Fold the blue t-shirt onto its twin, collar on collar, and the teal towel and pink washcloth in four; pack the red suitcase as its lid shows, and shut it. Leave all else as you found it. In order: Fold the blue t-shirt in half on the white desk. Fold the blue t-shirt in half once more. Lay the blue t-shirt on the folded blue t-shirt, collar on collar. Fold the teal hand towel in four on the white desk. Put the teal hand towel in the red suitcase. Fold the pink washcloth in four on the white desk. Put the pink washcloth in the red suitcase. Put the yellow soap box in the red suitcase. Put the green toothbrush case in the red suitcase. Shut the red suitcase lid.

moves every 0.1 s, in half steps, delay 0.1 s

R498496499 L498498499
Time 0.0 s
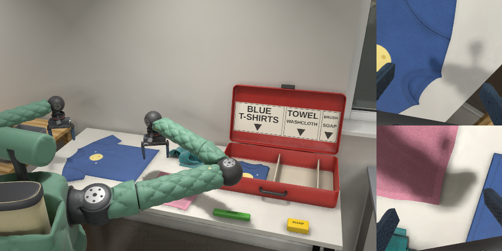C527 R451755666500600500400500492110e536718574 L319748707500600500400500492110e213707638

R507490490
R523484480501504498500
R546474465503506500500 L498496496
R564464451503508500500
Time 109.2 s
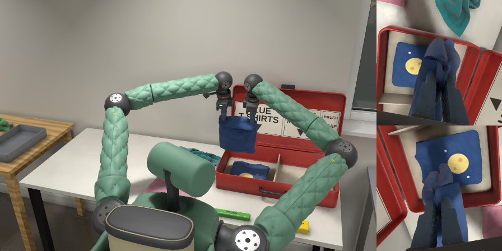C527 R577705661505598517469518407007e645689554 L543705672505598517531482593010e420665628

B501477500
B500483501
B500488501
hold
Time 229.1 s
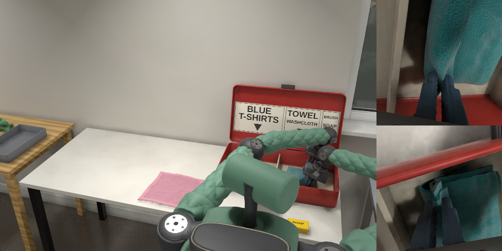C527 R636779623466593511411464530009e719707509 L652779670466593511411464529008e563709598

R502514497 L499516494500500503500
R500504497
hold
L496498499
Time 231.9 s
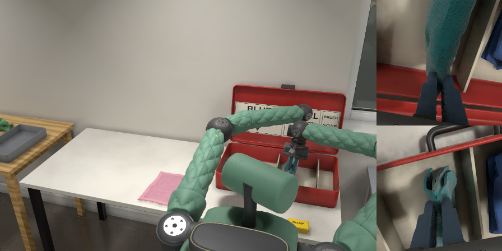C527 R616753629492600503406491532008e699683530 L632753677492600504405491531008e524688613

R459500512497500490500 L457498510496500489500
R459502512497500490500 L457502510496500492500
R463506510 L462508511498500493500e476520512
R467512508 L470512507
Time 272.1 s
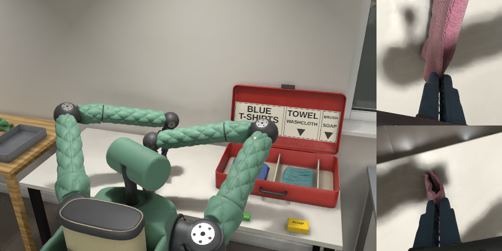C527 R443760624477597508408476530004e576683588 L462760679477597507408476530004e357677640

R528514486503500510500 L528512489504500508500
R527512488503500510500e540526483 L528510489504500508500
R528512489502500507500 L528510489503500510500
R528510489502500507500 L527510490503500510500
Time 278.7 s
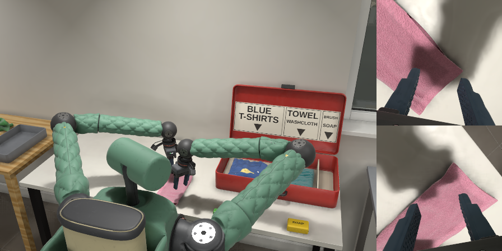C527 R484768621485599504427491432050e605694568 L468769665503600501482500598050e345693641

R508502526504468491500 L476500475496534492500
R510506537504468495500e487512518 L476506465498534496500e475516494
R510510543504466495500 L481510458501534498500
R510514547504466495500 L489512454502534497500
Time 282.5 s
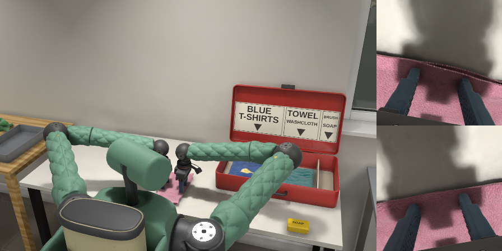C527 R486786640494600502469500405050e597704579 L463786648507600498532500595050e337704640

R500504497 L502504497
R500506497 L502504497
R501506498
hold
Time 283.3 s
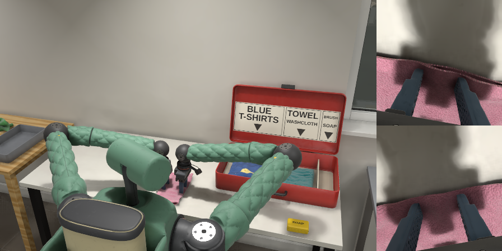C527 R486787640494600503469500405043e597705579 L463787648507600498532500595042e337704640

R500504497500500500497
hold
R501504498500500500494 L500504497500500500492
hold
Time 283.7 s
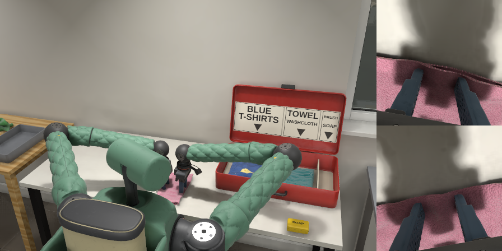C527 R486787640494600503469500405035e597705580 L463787648507600498532500595042e337704640

hold
hold
R501504496500500500491 L501504498500500500491
hold
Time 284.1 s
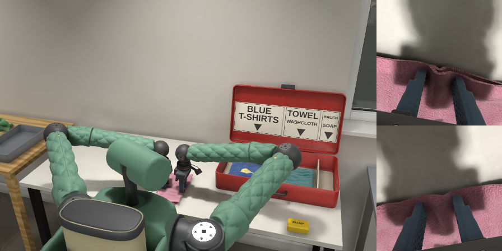C527 R486787640494600503469500405026e597705580 L463787648507600498532500595026e337704640

hold
hold
R501504498500500500492 L500502497500500500492
hold
L500504497
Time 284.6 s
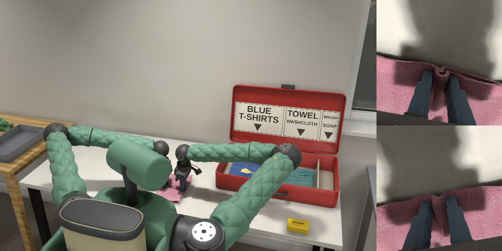C527 R486787640494600503469501405019e597705580 L463787648507600498532500595019e337704640

hold
R502504497500500500490 L501504498502500501491
R502504497500500500490 L501504498502500501491
R502504497500500500494 L501504498500500500494
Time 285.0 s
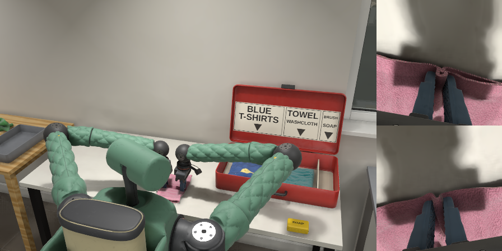C527 R486787640493600503469501405013e597705579 L463787648507600498532500595013e337704640

R502506497500500500494 L500504497500500500494
R502506497500500500494 L500502497500500500495
R502504497500502500495 L501504498499500502495
R502504497498502499495 L501504498499500502495
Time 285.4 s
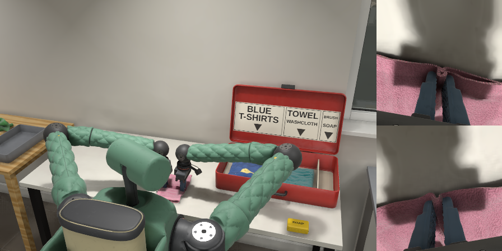C527 R486787640493600503468501405011e597705579 L463787648507600497532500595010e337704640

R502504497498500499495
hold
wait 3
R502492497 L500490497
R502476497 L498476499
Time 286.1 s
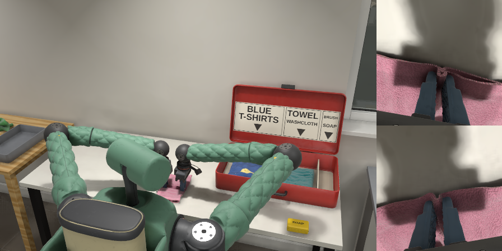C527 R486787640493600503468500405010e597705579 L463787648507600497532501595010e337704640

R502454497 L500454500
R502436497 L501436498503500500500
R504428498e500470493 L501428498e504470495
R504430498e499470494 L501430498e504470495
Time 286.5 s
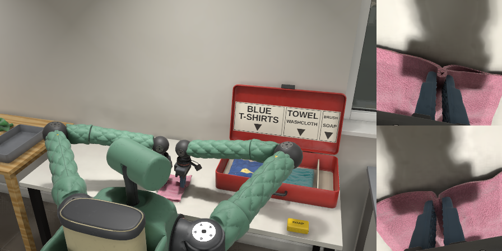C527 R486778640494600502468500405010e598700578 L463778648507600498532500595009e335699639

R507432500e500474493 L503432502e510474497
R512432504e502478491 L508432503e513478500
R515434506e503480490 L512434507e516478502
R520432510e503478490 L517434510e522476504
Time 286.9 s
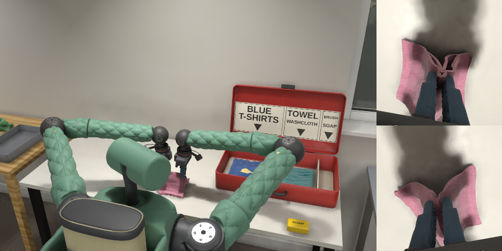C527 R487764641493600502468500405010e598693575 L464764649507600498532499595009e336693637

R523436510e502482491 L519434512
R524436511500500500500e506486489 L522436511
R526436512e504486491 L525438514
R529438514e503482490 L526438515
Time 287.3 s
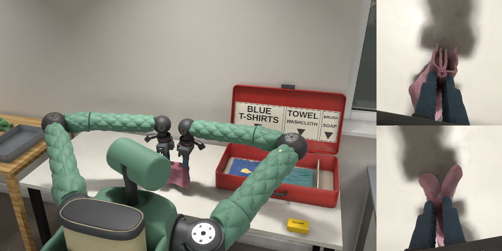C527 R491751644493600502468500405010e600688572 L468751651507600498532500595009e340687637

R534442518 L530442520
R537446520 L534448521
R545454524 L544452525
R551462528501500498500 L548460529503500500500
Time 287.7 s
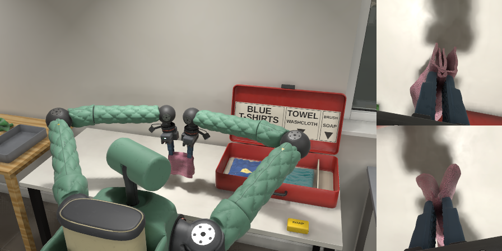C527 R498740648493600502468500405010e601685568 L475740656507600498532500595009e348683639

R554470531504500498500 L552470531504498501500e561486516
R556474532 L553474532506498499500e561488516
R556478532504500498500 L555478534506500499500e565492516
R558480533504500498500 L556482535e568500519
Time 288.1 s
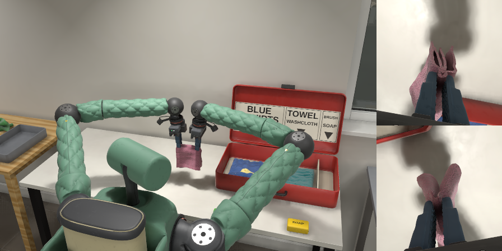C527 R509734655493600504468501405010e604684565 L486734662508600500531498595009e358679641

R558484533504500498500 L556486535504500498500e567502518
R559486534504500498500 L556486535504500498500e568502516
R558486533504500498500 L554486535506500499500
R558486533504500498500e503508500 L554486535
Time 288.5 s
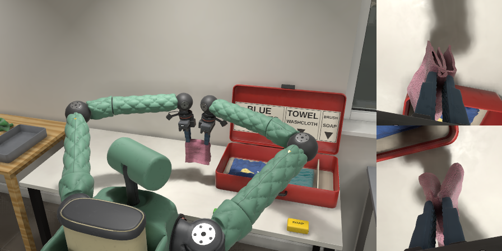C527 R520732662494600506468504405010e606685563 L497731670508600502531496595009e370678643

R556486535504500498500e502506501 L555486536506500499500
R556486535504500498500e499508504 L555486536
R556486535504500498500e500512507 L555486536506500499500
R555486534504500498500e498512509 L552488534
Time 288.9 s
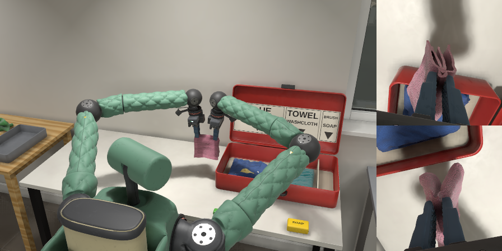C527 R532729669495600508469506405010e608685561 L509729677509600504531493595009e383677645

R545488526504500498500 L541490528504500498500
R533490520 L532492521
R516494509 L514496511503500500500
hold
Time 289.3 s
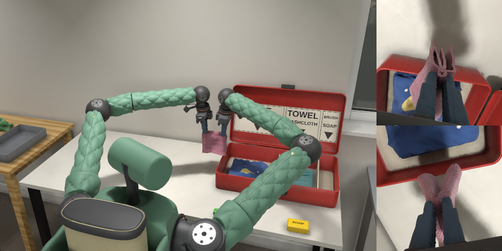C527 R541727675495599510469508405010e608686561 L518727682509599506531492595009e390677645

hold
hold
R498498499501500498500
hold
hold
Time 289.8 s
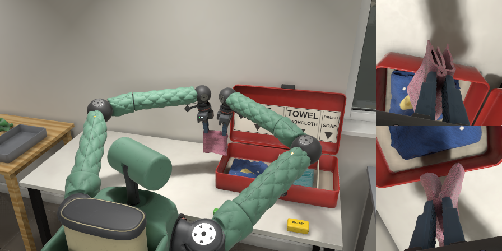C527 R541727675495599510469509405010e608686561 L518727682509599506531491595009e390677645

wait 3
R496498485 L492500487
R493500470498500499500 L490502470500500500500
R487502450 L486504452499500502500e494504501
R484502438497500500500e516504482 L484504441497500500500e490502500
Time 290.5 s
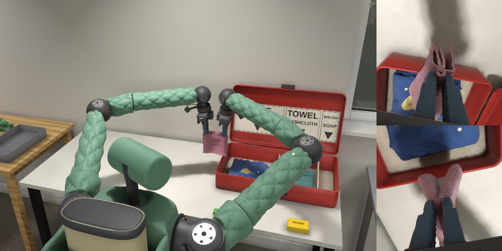C527 R540728671496599510469508405010e611686558 L517728679509599506531491595009e388676645

R484504431496500499500e517504478 L483506432497500500500e489504502
R484504431494500501500e518506479 L482506431496500502500e489506502
R483506430e518510479 L482508431496500502500e492506501
R484506431496500502500e518510479 L483506432496500502500e492506501
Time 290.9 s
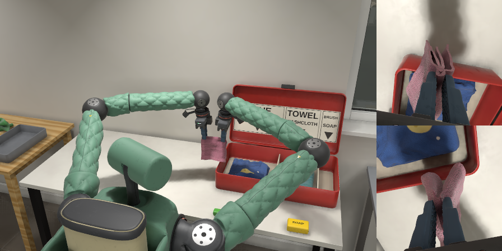C527 R537729658495600508469506405010e615686551 L514729665508600504531494595009e384675644

R484506431496500499500e516510479 L483506432496500502500e493506502
R484504431496500499500e516508479 L483506432e493506502
R483504430496500499500e516508479 L482508431497500500500e493506502
R482504431494500501500e516508479 L483506432496500502500e493506502
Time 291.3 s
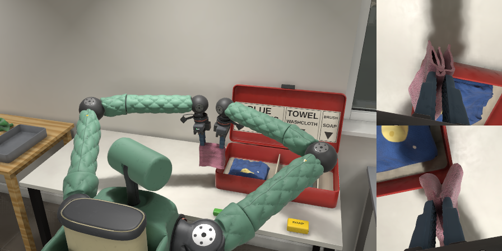C527 R535731644495600506469504405010e620686545 L512731652508600502531496595009e381674643

R482506431e516508479 L483506432494500501500e497504500
R483506432496500502500e516510479 L485508434e497504500
R486504442 L485506444497502500500
R488500459497500500500 L488502459
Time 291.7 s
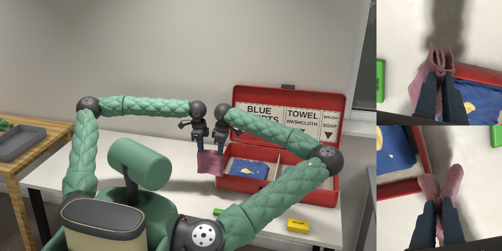C527 R532732631494600503469501405010e623687539 L509732638507600500531498595009e378673642

R494500478 L493500480497500500500
hold
L497498498
hold
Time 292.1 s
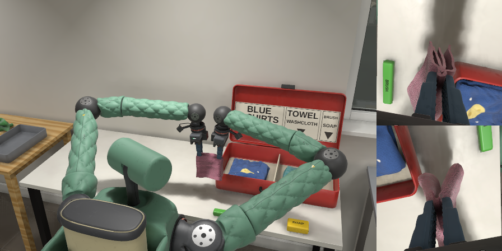C527 R531733627494600503468500405010e624687538 L508733635507600498531500595009e378673643

R497496498 L497496498
B500498500
B500493500
B500485500
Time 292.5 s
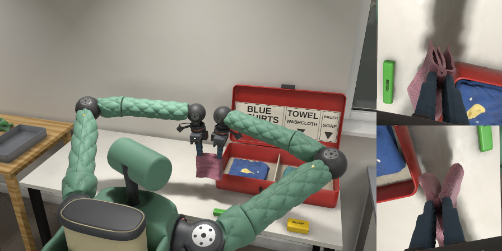C527 R531733627494600502468500405010e625687537 L508733634507600498531500595009e379673642

B500477500
B500469500
B500462500
B500454500
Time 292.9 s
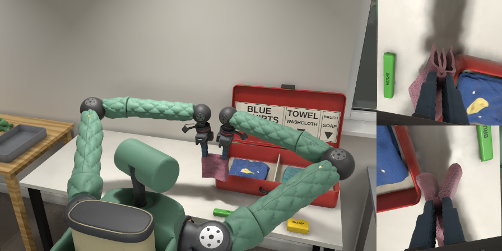C527 R541733624494600502468500405010e636687533 L518733631507600498532500595009e391673638

B500450500
B500445500
B500441499
B500437499
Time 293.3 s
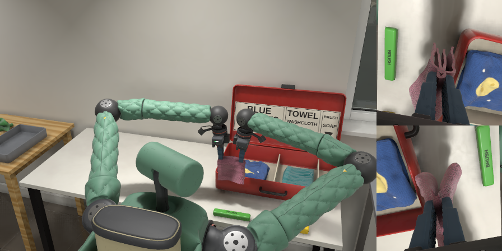C527 R561733617494600502468500405010e657687526 L538733624507600498531500595009e412673631

B500435499
B500434500
B499436500
B499437499
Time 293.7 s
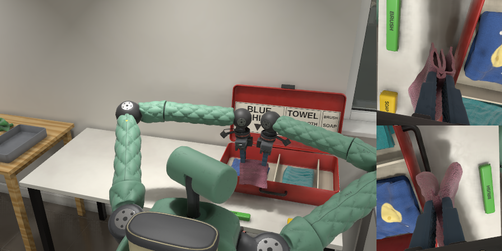C527 R587733608494600503468500405010e682687517 L564733616507600498532500595009e437673623

B500440499
B500443499
B500448500
B500454500
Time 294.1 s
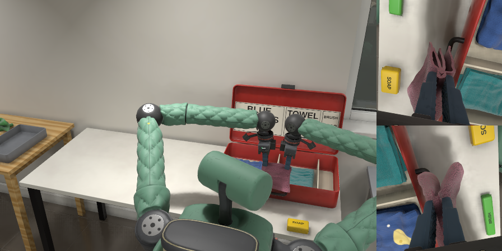C527 R610733600494600503468500405010e704687510 L587733608507600498532500595009e459673615

B500461500
B500469499
B500476499
B500485500
